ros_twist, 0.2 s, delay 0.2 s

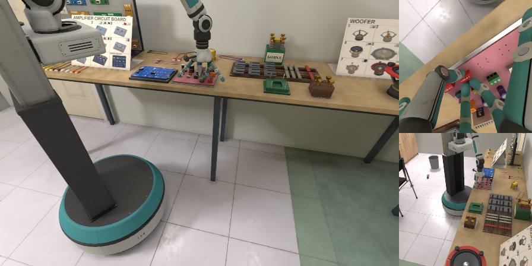R 582 -170 818, 0 0 -100, 82 57 0, 16, tips 0 -16 147, 113 -37 129, 9 13 147, -9 13 147, -113 -37 129. Base. Camera -81 -889 1239, 52 58 -63, 74 -67 -1

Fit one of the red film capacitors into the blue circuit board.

twist: {linear: {x: 0.002, y: 0.000, z: -0.004}, angular: {x: 0.00, y: 0.00, z: 0.00}}
gripper: {position: 0.000}
thumb: {thumb_x: 0.000, thumb_y: 0.000, thumb_z: 0.000}
index: {index_x: 0.000, index_y: 0.000, index_z: 0.000}
middle: {middle_x: -0.009, middle_y: -0.010, middle_z: 0.001}
ring: {ring_x: 0.004, ring_y: -0.011, ring_z: 0.001}
little: {little_x: 0.000, little_y: 0.000, little_z: 0.000}
cmd_vel: {linear: {x: 0.000, y: 0.000}, angular: {z: 0.00}}
